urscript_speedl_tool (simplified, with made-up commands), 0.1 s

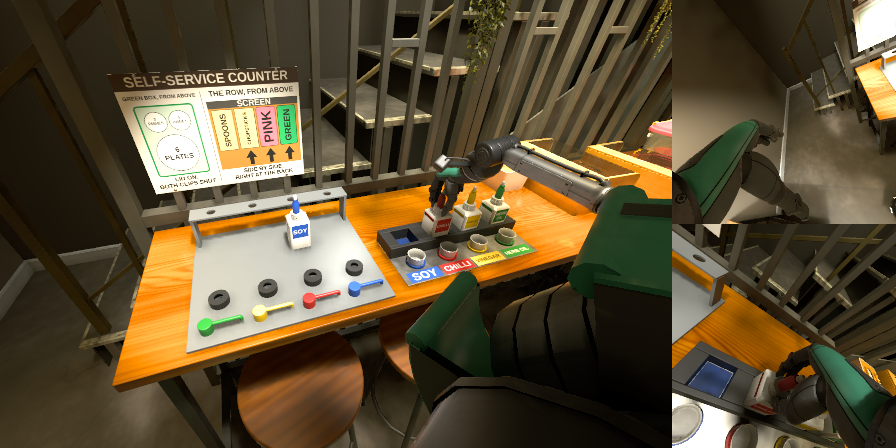R 276 408 634, 0 100 1, -20 -1 98, 24, tips 15 27 124, 24 66 125, 6 66 125, -10 43 56, -22 41 51. L -492 -13 -126, 0 100 0, 71 0 -71, 96, tips 15 12 123, 21 -106 124, 4 -106 125, -13 -107 122, -28 -104 102. Base. Head -45 36. Camera 525, 0 59 81, 100 -1 0

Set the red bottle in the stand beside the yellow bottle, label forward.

right: speedl(in_tool([0.001, -0.004, 0.026, 0.00, 0.00, 0.00]), a=5)
right: rq_move(188)
right: set_thumb([-0.001, -0.033, 0.006])
right: set_index([0.000, 0.020, 0.005])
right: set_middle([0.001, 0.021, 0.005])
right: set_ring([0.000, 0.000, 0.000])
right: set_little([0.000, 0.000, 0.000])
left: speedl(in_tool([0.000, 0.000, 0.000, 0.00, 0.00, 0.00]), a=5)
left: rq_move(0)
left: set_thumb([0.000, 0.000, 0.000])
left: set_index([0.000, 0.000, 0.000])
left: set_middle([0.000, 0.000, 0.000])
left: set_ring([0.000, 0.000, 0.000])
left: set_little([0.000, 0.000, 0.000])
set_base([0.000, 0.000, 0.00])
set_head([0.00, 0.00])
